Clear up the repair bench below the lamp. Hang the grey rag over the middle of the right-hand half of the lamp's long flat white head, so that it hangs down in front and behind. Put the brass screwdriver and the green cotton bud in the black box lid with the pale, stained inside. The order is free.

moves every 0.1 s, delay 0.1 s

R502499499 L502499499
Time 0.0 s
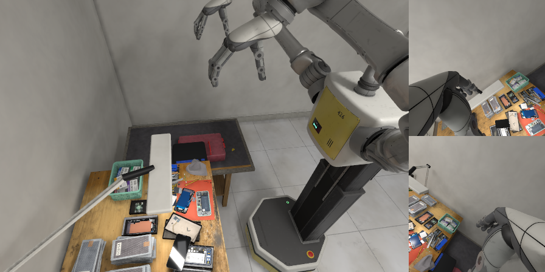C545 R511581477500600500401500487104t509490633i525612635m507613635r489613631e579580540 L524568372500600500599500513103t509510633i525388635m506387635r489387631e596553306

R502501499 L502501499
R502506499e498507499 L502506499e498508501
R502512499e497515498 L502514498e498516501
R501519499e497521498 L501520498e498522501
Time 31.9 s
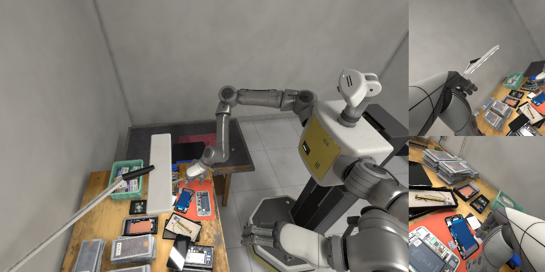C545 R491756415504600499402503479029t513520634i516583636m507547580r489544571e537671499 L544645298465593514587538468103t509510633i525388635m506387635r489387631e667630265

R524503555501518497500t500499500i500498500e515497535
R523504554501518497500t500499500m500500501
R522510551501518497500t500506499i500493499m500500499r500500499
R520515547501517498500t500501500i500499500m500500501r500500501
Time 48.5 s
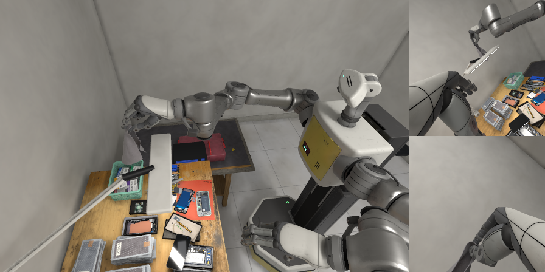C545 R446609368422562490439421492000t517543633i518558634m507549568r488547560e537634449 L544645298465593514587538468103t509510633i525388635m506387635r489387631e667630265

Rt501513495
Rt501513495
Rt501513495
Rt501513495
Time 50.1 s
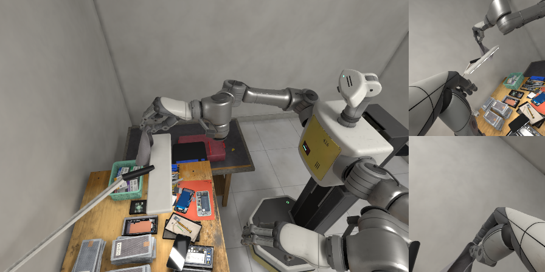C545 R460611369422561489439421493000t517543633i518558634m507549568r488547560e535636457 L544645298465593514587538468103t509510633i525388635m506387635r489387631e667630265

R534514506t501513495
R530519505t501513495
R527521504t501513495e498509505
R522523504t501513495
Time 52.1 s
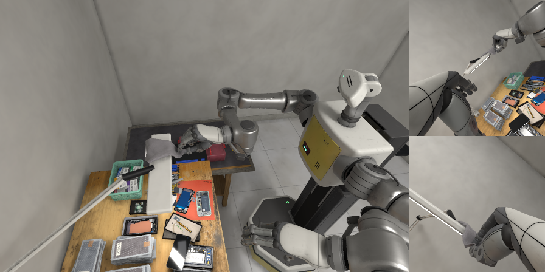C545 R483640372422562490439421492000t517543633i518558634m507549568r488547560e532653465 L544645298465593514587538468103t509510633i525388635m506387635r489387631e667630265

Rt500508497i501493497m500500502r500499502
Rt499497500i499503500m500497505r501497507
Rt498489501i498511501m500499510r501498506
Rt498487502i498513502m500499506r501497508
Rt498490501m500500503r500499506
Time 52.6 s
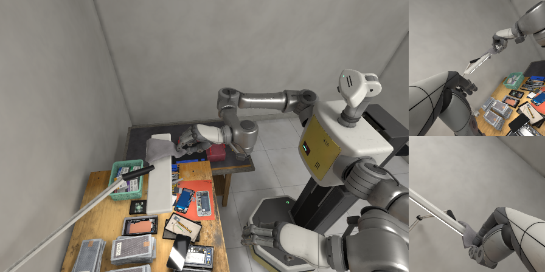C545 R483640372422562490439421492002t516537633i517564634m507547575r489544566e532653465 L544645298465593514587538468103t509510633i525388635m506387635r489387631e666630265

Rt499496500m500500502
Ri500501500
R502498502m500500502
R506495502m500500502
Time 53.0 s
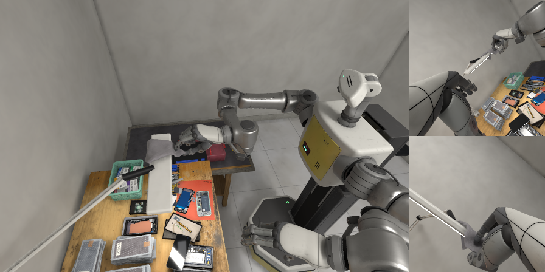C545 R483640372422562490439421492012t515530634i516571636m507547578r489543571e532653465 L544645298465593514587538468103t509510633i525388635m506387635r489387631e666630265

R512491503
R521489506
R528489510
R531493514e500495506
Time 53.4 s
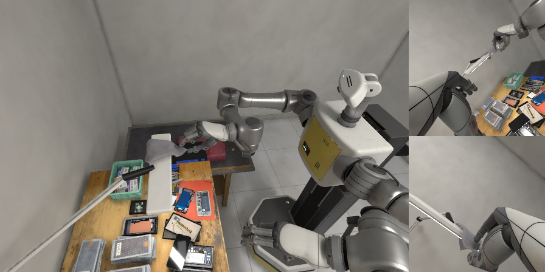C545 R489637374422561490439421492012t515530634i516571636m507547580r489543572e532652465 L544645298465593514587538468103t509510633i525388635m506387635r489387631e667630265

R531497516
R525500514
R518501511
R509501506
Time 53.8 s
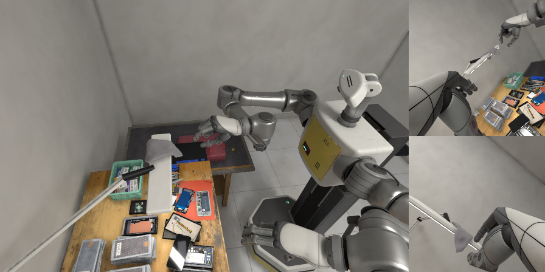C545 R500636379422561489439421492012t515530634i516571636m507547580r489543572e532651468 L544645298465593514587538468103t509510633i525388635m506387635r489387631e666630265

R504500503
hold
hold
hold
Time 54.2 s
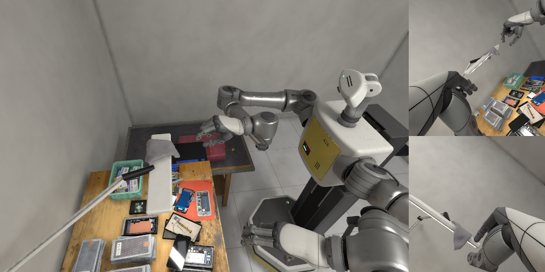C545 R501636380422561490439421492012t515530634i516571636m507547580r489543572e532651468 L544645298465593514587538468103t509510633i525388635m506387635r489387631e666630265

hold
hold
hold
hold
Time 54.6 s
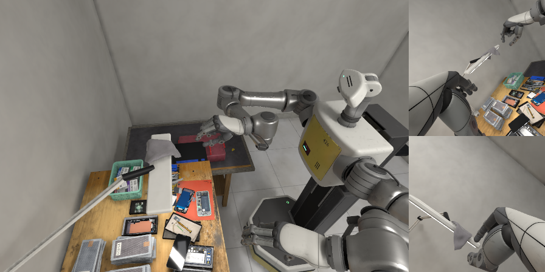C545 R501636380422562490439421492012t515530634i516571636m507547580r489543572e532651468 L544645298465593514587538468103t509510633i525388635m506387635r489387631e666630265

hold
hold
hold
hold
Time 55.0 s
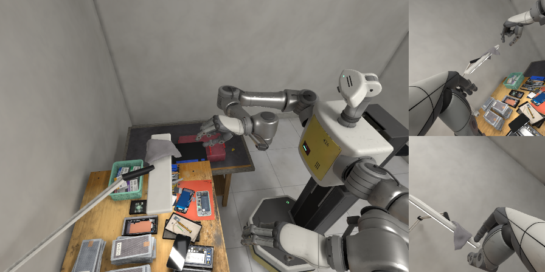C545 R501636380422562490439421492012t515530634i516571636m507547580r489543572e532651468 L544645298465593514587538468103t509510633i525388635m506387635r489387631e666630265

hold
hold
hold
hold
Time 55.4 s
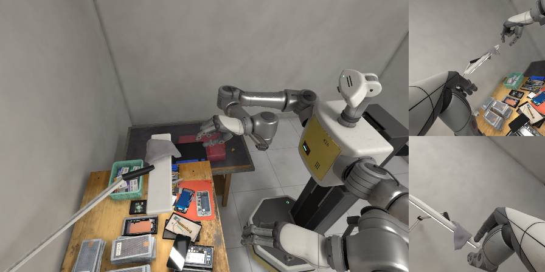C545 R501636380422562490439421492012t515530634i516571636m507547580r489543572e532651468 L544645298465593514587538468103t509510633i525388635m506387635r489387631e666630265

hold
hold
hold
hold
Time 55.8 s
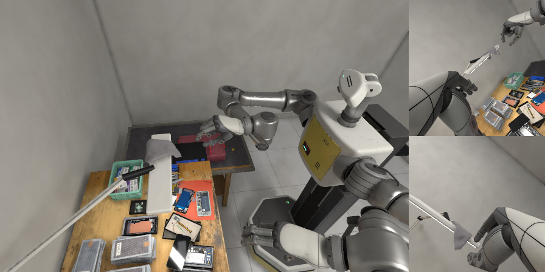C545 R501636380422562490439421492012t515530634i516571636m507547580r489543572e532651468 L544645298465593514587538468103t509510633i525388635m506387635r489387631e666630265

done
